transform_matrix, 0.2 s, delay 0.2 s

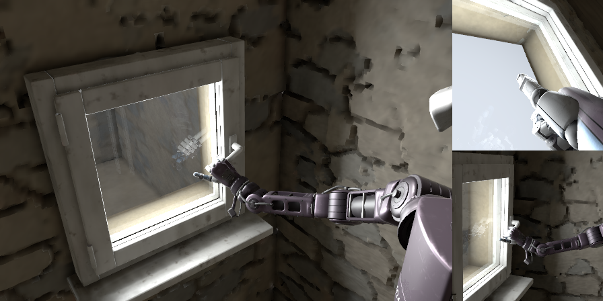R 577 -570 1240, 65 -76 -10, 51 32 80, 0, tips 59 78 67, 19 36 50, 5 33 43, -10 32 40, -23 33 56. Camera 319 523 1898, 16 -87 -47, -99 -17 -2
matrix: 0.571 0.507 0.645 0.577 0.567 0.324 -0.757 -0.570 -0.593 0.799 -0.102 1.240; gripper: 0.000; thumb: 0.059 0.078 0.067; index: 0.019 0.036 0.050; middle: 0.005 0.033 0.043; ring: -0.010 0.032 0.040; little: -0.023 0.033 0.056

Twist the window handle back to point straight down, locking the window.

matrix: 0.397 0.676 0.621 0.554 0.390 0.489 -0.781 -0.598 -0.831 0.552 -0.070 1.209; thumb: 0.054 0.081 0.067; index: 0.019 0.036 0.047; middle: 0.004 0.036 0.044; ring: -0.010 0.034 0.039; little: -0.023 0.034 0.053
